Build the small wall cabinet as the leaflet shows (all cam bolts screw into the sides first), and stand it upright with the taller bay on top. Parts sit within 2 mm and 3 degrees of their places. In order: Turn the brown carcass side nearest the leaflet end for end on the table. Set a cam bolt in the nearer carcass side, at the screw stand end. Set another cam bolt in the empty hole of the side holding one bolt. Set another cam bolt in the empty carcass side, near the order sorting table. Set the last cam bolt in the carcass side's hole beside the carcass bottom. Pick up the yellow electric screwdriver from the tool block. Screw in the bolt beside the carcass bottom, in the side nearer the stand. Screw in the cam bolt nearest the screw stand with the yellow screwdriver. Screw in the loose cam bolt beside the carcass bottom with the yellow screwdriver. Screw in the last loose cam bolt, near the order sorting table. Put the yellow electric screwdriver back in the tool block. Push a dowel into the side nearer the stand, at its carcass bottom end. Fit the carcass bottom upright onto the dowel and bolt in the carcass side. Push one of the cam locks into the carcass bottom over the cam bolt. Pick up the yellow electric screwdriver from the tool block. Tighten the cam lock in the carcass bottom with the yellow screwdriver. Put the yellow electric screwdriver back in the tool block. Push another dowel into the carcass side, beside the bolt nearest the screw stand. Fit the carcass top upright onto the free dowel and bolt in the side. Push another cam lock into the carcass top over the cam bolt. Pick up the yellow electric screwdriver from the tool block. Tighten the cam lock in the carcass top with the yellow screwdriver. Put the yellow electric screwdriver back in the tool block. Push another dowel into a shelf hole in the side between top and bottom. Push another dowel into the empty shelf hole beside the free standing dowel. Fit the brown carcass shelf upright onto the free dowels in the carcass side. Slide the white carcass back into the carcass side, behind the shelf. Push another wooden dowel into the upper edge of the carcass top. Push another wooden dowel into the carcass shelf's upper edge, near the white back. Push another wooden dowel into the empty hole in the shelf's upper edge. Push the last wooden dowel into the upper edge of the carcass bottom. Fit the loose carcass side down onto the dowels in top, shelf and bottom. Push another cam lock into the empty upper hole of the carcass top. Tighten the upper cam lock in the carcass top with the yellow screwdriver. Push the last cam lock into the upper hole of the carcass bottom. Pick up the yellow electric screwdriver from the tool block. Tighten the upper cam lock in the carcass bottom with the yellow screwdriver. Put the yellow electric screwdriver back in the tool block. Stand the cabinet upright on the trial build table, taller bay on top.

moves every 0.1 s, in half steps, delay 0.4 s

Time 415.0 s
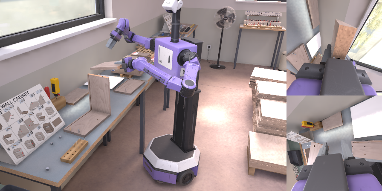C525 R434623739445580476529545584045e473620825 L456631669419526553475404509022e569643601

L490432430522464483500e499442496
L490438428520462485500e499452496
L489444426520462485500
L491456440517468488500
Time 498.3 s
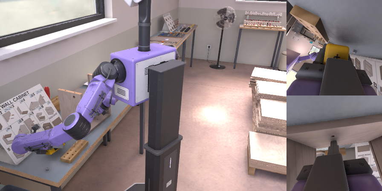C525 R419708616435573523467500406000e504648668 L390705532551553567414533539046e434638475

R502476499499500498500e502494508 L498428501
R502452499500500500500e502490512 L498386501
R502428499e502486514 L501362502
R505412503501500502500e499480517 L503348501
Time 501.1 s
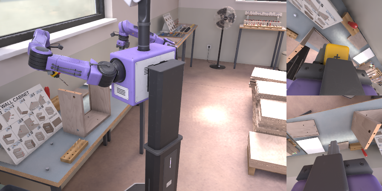C525 R465626680485599505468500405000e545607697 L363629615500599516478484596046e389581523

R514492517e508482498 L452570628490540549500
R503498503 L458588607492536542500
L466598586496528533500
L477592553497518524500
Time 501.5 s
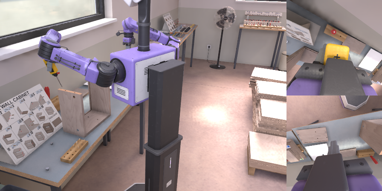C525 R477625696498600500468499405000e554603696 L354634641472595513509489599046e390578549

L484576528498510513500
L490546509
L494520500501502502500
L497502497
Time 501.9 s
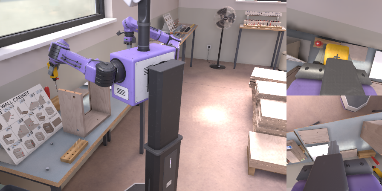C525 R477625698500600500468500405000e556601696 L347652661453587516531499595046e396589572

hold
hold
hold
hold
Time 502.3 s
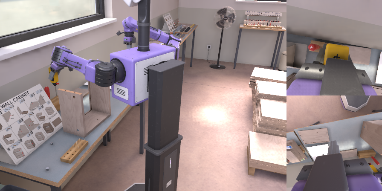C525 R477625697500600500468500405000e556601696 L346658662451586517533500594046e396593574

L501496497
L501496497501500502500
hold
L501496497
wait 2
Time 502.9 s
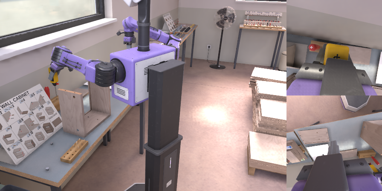C525 R477625697500600500468500405000e556601696 L346658662451586517533500594046e396593573

hold
L502508499
L502520499
L502524499
L501518497
L501512497
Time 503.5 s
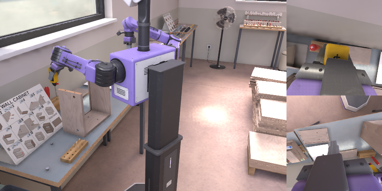C525 R477625697500600500468500405000e556601696 L346658661451585517533500594046e396592573

L501510497
L502508499
L502508499
hold
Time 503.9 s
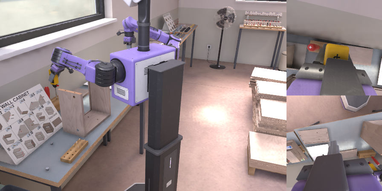C525 R477625697500600500468500405000e556601696 L346662661451585517533500594046e396594573

hold
hold
hold
L502498499
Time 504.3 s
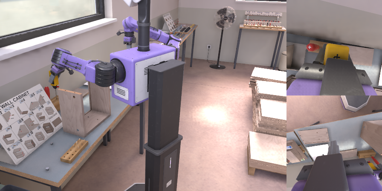C525 R477625697500600500468500405000e556601696 L346663661450585517533500594046e396595574

hold
L502508499
L502524499
L504540499501500497500
L503554497
L502570499
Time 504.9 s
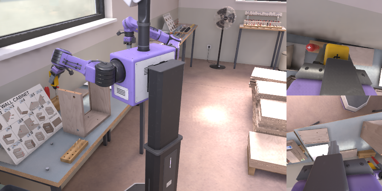C525 R477625697500600500468500405000e556601696 L346664661450585517533500594046e396596574

L498584501
L491548505
L498524501
L503512497503498503516
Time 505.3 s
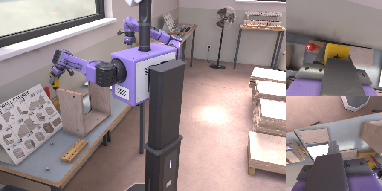C525 R479624696499600500468500405000e556601695 L348667661449584518533499594046e396599574

hold
hold
hold
hold
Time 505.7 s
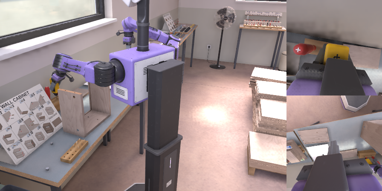C525 R477625698500600500468500405000e556601696 L346677661452586517533500594051e396603576

hold
hold
hold
hold
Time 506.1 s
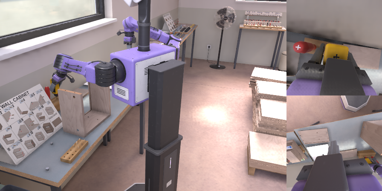C525 R478625697500600500468500405000e556601696 L347678661451585518532499595062e396603576

L515476495500500500505
L530448488
L545422484
L550414480
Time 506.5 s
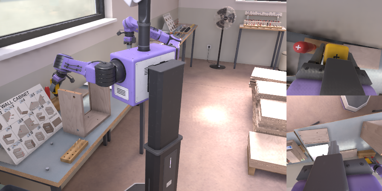C525 R478625697500600500468500405000e556601696 L347678661451585518532499595062e396603576

L553410475497500499500e489436459
L554408466497500497500e489436453
L556406445494500489500
L556406419493500483500
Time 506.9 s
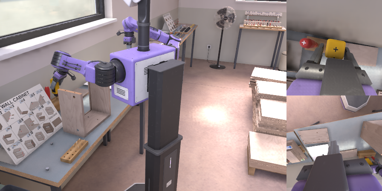C525 R477625697500600500468500405000e556601696 L351671660451585518532499595067e395597572

L552414393490500476500
L549428376488500470500
L543438365487500466500
L541442363486500462500
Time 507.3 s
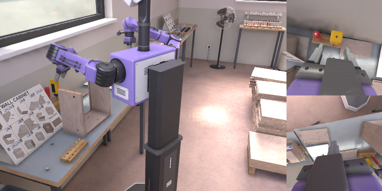C525 R478625697500600500468500405000e556601696 L360655655452586517533499595067e393586564

L540442361484500463500
L541442363484500463500
L540444368485500467500
L537448379486500469500
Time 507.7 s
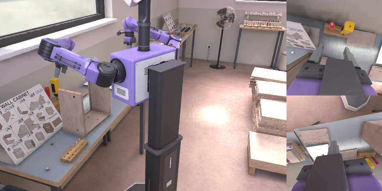C525 R478625697500600500468500405000e556601696 L369641635466593513533499594067e390576545

L531458400490500474500
L525468425491500478500
L513482456
hold
